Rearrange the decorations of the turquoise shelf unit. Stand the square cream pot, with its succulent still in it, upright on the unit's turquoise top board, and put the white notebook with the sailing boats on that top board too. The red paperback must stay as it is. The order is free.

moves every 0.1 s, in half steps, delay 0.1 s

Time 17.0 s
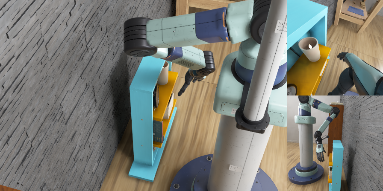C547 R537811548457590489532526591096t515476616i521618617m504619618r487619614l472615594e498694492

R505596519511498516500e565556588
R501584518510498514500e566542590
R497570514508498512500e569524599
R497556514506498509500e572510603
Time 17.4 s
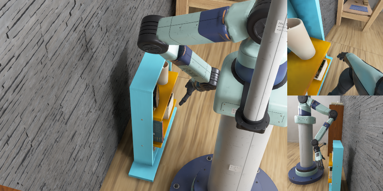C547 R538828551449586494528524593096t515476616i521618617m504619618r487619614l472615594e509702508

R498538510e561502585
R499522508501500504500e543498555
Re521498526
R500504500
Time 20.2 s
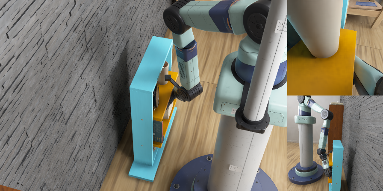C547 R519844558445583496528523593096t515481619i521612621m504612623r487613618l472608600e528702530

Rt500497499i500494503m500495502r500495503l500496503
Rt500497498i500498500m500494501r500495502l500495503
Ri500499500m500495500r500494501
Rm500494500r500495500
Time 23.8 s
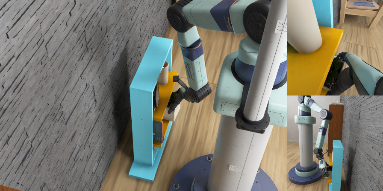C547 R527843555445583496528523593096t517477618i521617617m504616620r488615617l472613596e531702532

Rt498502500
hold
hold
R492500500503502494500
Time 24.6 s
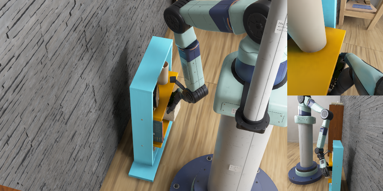C547 R525843556449586501531518593096t515479618i521615618m504616620r488615617l472613596e526702528

R481502503508504491500
R487500502
R494500499501502496500
hold
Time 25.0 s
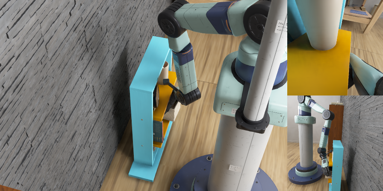C547 R522843556453588505534512593096t515479618i521615618m504616620r488615617l472613596e523702525

Rt500504503i500496503m500494503r500495503l500496503
hold
Ri500501499m500495503r500495503l500496503
Rt500505503m500495503r500495503l500494504
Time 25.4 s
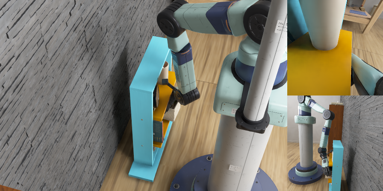C547 R522843556454589505534512593096t515482620i521613620m504610623r488611619l472609599e523702525

R500502500t500501500m500495502r500495502l500494504
Rm500495501r500499500l500495503
Ri500501499m500495500
Rm500494500l501498501
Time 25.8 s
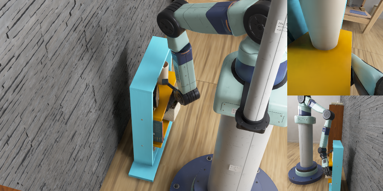C547 R522843556454589505534513593096t516483620i521616618m504605625r488608621l472603603e523702525

Ri500502499m500494500r500501500
Rm500494500l500504498
Rt500506502i499499501m500498501l500504498
Rt500521505i499491504m500494501r500497501l500502499
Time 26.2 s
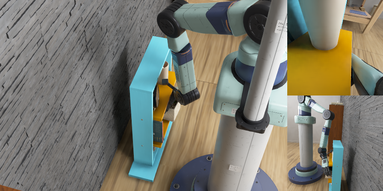C547 R522844556454589505534512593096t515483620i521617617m504600625r488609620l472604603e523702525

Rt500535505i499484506m500489501r500495501l500499501
Rt500536503i500484504m500486500r500494502l500498501
Rt500534503i500489503m500482500r500491502
Rt499532502i500494502m501480500r500491502
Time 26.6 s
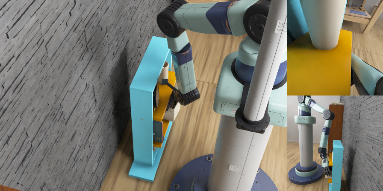C547 R522843556454589505534512593095t517493623i521604622m503602625r487606621l472603603e523702525

Rt497531502m501479500l500501499
Rt496532501r501494501l500502499
Rt494532501
R500504502500500502500
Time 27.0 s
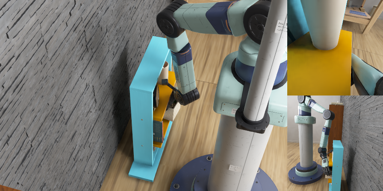C547 R522843556454589506534512593095t519494624i522605622m503604625r487604621l472605602e522702525

Rt492530500m502476499l500498501
R500502502
R500498502t491530501i499493502r502492502l501498501
R500494502
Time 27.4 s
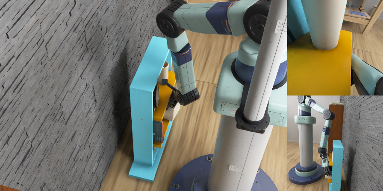C547 R522843556454589506535512593096t519495624i521607621m503605625r487605621l471604602e522702525

R502488502t490530501m503474500r502491502l501500500
R502482500
R504484501
hold
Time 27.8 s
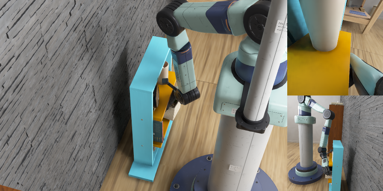C547 R522841556454589505534512593096t515494624i521606621m503605625r488605621l471605602e522700526

R502494500t494530500i499494501r501490502l502498501
hold
hold
R513494496
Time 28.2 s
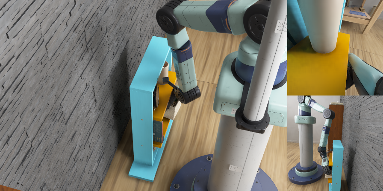C547 R522841556454588505534512593094t514497624i521606621m504605625r488605621l472605602e522700526

R528492493
R549488487t496526501m502474499l501498501
R562484483
R575476480502498500500
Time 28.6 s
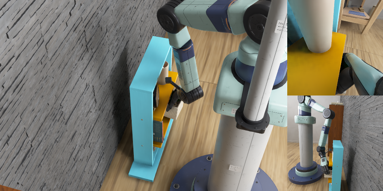C547 R527839555454588505534512593094t514496624i521605621m504605625r488605621l472605602e524699528

R581464481502496500500e515490519
R578436486502494498500t497528501r500490503
R564406494500494498500
R542382502500494498500e486410532
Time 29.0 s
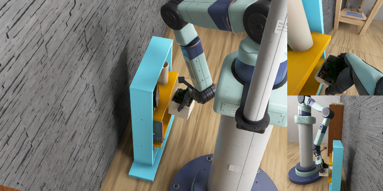C547 R541832552454589505532511594096t515494624i521606621m503605625r488605621l471605602e526694532

R525370507500494498500e478396528
R508366512500494500500e476386522
R501364514t495528501i499495502m502473500e480378519
R498364512e483374513
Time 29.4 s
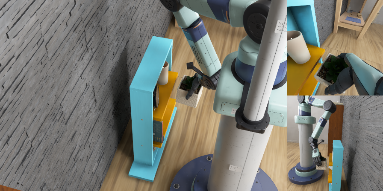C547 R545810553455589504529511595096t516494624i521606621m503605625r487605621l471604602e522675537

R496364511500498500500e487372506
R496364511e490368500
R494364511500496500500t494527501i499495501l502498501e495364493
R492364509e501362486
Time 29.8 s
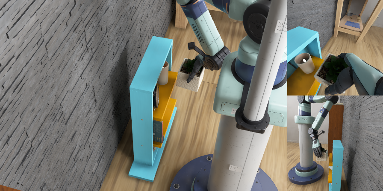C547 R544787555455589503528511595096t516494624i521607621m503605625r487605621l471604602e520652537

R488364508e505358474
R480368506e507354463
R470372511e510352449
R451386513e508362438
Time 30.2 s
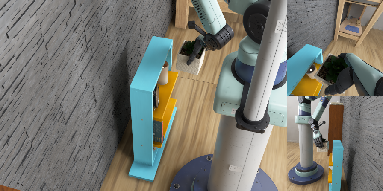C547 R542764556455589503527511596096t516494624i520606621m503605625r487605621l471604602e521627531

R435402520e503380429
R420430526t493526501i499496501m503472499r501489502l502497501e493412431
R415454529
R413478528
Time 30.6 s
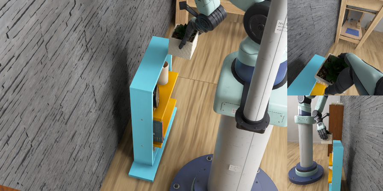C547 R531748559455589503527511596096t515494624i520606621m503605625r487605621l471604602e520610519

R419492528502500500500
R428502525
R439508521
R450508517
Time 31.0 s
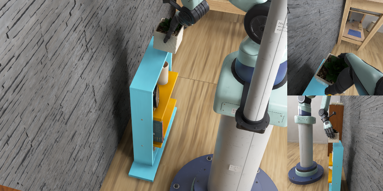C547 R517747564455589503527510596096t515494624i520606621m503605625r488605621l472603602e516609514

R461508513
R474504509e485510491
Re491508494
R496500501r500488503l501498501
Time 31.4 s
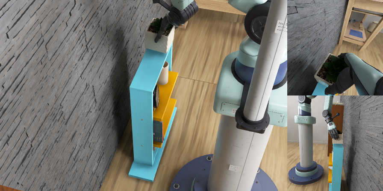C547 R511749566455589503527510596096t515494624i520606621m503605625r488605621l472603602e514611512

hold
R500498500
hold
hold
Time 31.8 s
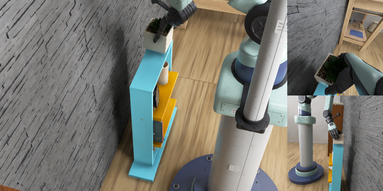C547 R510749566455589503527510596096t516494624i520606621m503605625r487605621l471603602e513611512

R500508500498498500500
R500518500498498498500
R498526500496496497500
R498526500496496497500
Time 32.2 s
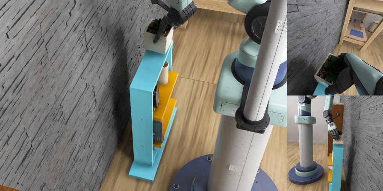C547 R510751566455589502526511596096t515494624i520606621m503605625r487605621l471603602e513613514

R498522500496496497500i500497501m503471499l501497502
R500518498
hold
hold
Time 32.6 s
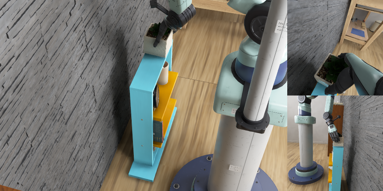C547 R510755566457590500525512596096t516494624i520607621m504605625r487605621l471603603e513616515

hold
R500504500t494519502i500498501m502483501r501492502
Rt498507501i500499500m501493501r500497501l500499501
Rt500499500i500501499m500501500r500501500l500501499
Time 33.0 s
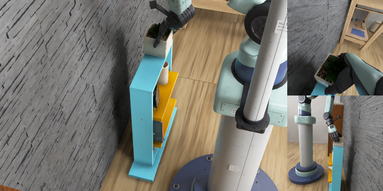C547 R510755566457590500524512596096t516493624i521607621m504605626r488605621l471603603e512616515

Rt500498500i500504498m500503499r500503500l500502499
Rt498496499i500506496m500505497r500505498l501502499
Rt498486494i500516490m500511493r500509495l499514489
Rt500482490i500520487r500509494l500513489
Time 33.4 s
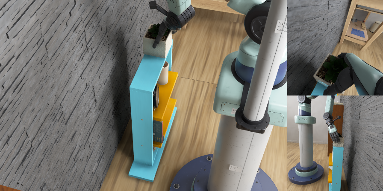C547 R510755566457590500525512596096t517488623i521612618m504609624r488610620l471606601e512616515

Rt498488492i500512493r500508495l501508493
Rt499498498i500501501r500504498l501500500
Rt499503501i500493506r500501500
Rt501503502i500491507
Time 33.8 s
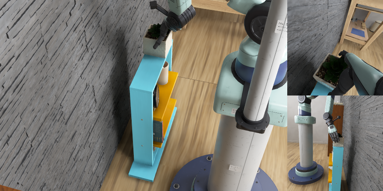C547 R510756566457590500525512596096t515474616i521625611m504618618r488619615l472614595e512616515

Rt500502501i500493506
hold
hold
hold
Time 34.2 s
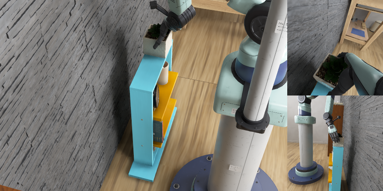C547 R510755566457590500525512596096t515477617i521618617m504618618r488618615l471615595e513616515

Ri500499500
hold
Ri500499500
hold
